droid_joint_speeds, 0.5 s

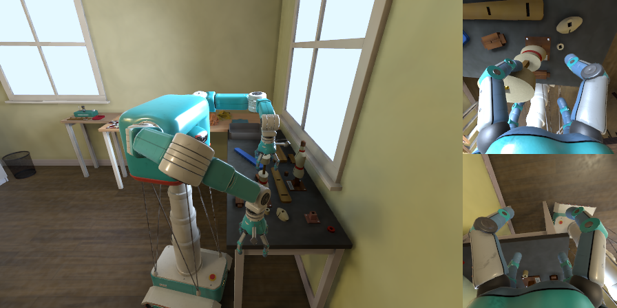R joints 94 62 -120 106 -86 48 97, 427 -306 132, 0 -1 -100, -77 63 -1, 102, tips 0 -58 123, 58 0 123, 0 58 123, -58 0 123. L joints 91 27 -77 88 -88 94 48, 436 49 263, -1 14 -99, 85 -52 -8, 86, tips 0 56 123, 43 0 123, 0 -43 123, -56 0 123. Torso joints 522. Base. Camera 460 -836 754, -19 87 -45, 98 21 1

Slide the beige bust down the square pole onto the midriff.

[0.00, 0.00, 0.00, 0.00, 0.00, 0.00, 0.00, 0.18, 0.000, 0.000, 0.000, 0.000, 0.000, 0.000, 0.000, 0.000, 0.000, 0.000, 0.000, 0.000, -0.17, -0.08, -0.14, -0.06, -0.18, -0.17, -0.01, 0.44, 0.000, 0.000, 0.000, 0.000, 0.000, 0.000, 0.000, 0.000, 0.000, 0.000, 0.000, 0.000, 0.000, 0.000, 0.000, 0.000]
